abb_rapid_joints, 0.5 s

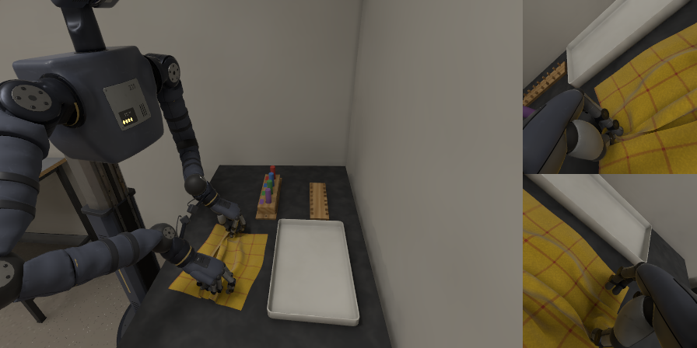R joints 37 50 -94 113 -3 -56 84, 388 -163 29, 1 -1 -100, 98 20 0, 60, tips 15 9 124, 24 84 125, 7 84 126, -10 40 66, -22 39 59. L joints -6 18 -52 109 -29 -76 70, 336 67 16, 1 -1 -100, -98 -21 0, 0, tips 12 -47 120, 25 -46 124, 6 -62 123, -10 -43 56, -22 -41 51. Torso joints 823. Camera 714 -588 685, -31 81 -50, 95 32 -7
T_ROB_R: MoveAbsJ [37.4,49.8,-93.9,112.8,-3.1,-56.3,84.3], vmax, fine, tool0;
T_ROB_R: g_MoveTo 59.9;
T_ROB_R: Set_thumb [15.2,9.4,124.5];
T_ROB_R: Set_index [23.7,84.2,125.5];
T_ROB_R: Set_middle [6.7,84.4,125.7];
T_ROB_R: Set_ring [-9.8,40.2,65.8];
T_ROB_R: Set_little [-21.6,38.7,59.4];
T_ROB_L: MoveAbsJ [-6.4,18.0,-52.2,109.1,-28.8,-76.2,70.2], vmax, fine, tool0;
T_ROB_L: g_MoveTo 0.0;
T_ROB_L: Set_thumb [11.6,-46.6,120.3];
T_ROB_L: Set_index [25.3,-46.0,124.3];
T_ROB_L: Set_middle [5.8,-62.3,122.5];
T_ROB_L: Set_ring [-9.9,-42.7,56.2];
T_ROB_L: Set_little [-21.9,-41.3,51.3];
Set_torso [823.2];

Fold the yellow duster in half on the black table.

T_ROB_R: MoveAbsJ [36.1,48.7,-93.7,110.1,-4.5,-54.8,85.1], vmax, fine, tool0;
T_ROB_R: g_MoveTo 59.6;
T_ROB_R: Set_thumb [15.4,9.4,124.3];
T_ROB_R: Set_index [23.8,84.5,125.7];
T_ROB_R: Set_middle [6.8,84.6,125.7];
T_ROB_R: Set_ring [-9.8,40.2,66.0];
T_ROB_R: Set_little [-21.4,38.6,59.3];
T_ROB_L: MoveAbsJ [-6.4,18.0,-52.1,108.9,-28.7,-76.1,70.3], vmax, fine, tool0;
T_ROB_L: Set_thumb [17.8,-61.8,113.0];
T_ROB_L: Set_index [18.6,-34.1,118.3];
T_ROB_L: Set_middle [6.2,-57.6,121.0];
T_ROB_L: Set_ring [-10.0,-42.8,55.9];
T_ROB_L: Set_little [-21.7,-41.3,51.3];
